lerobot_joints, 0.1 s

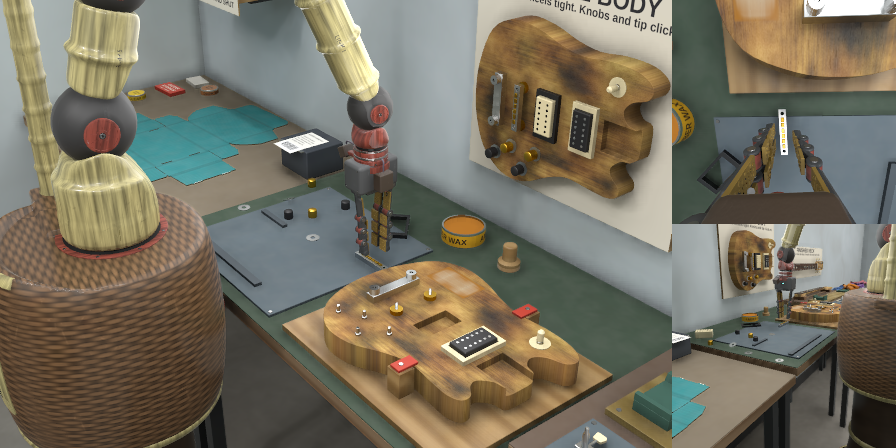R joints 1 15 42 98 2 23 77, 517 -7 882, 2 1 -100, -98 -18 -2, 27. Torso joints 288. Base. Camera -166 -1270 1695, 38 79 -47, 90 -44 -2
{"j1.pos": 1.3, "j2.pos": 14.9, "j3.pos": 42.5, "j4.pos": 98.3, "j5.pos": 1.5, "j6.pos": 23.0, "j7.pos": 76.9, "grip.pos": 21, "t1.pos": 287.6, "forward.pos": 0.0, "left.pos": 0.0, "turn_left.pos": 0.0}

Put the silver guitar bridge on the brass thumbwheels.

{"j1.pos": 1.2, "j2.pos": 15.3, "j3.pos": 42.3, "j4.pos": 97.9, "j5.pos": 1.3, "j6.pos": 23.6, "j7.pos": 77.3, "grip.pos": 21, "t1.pos": 287.6, "forward.pos": 0.0, "left.pos": -0.1, "turn_left.pos": 0.0}
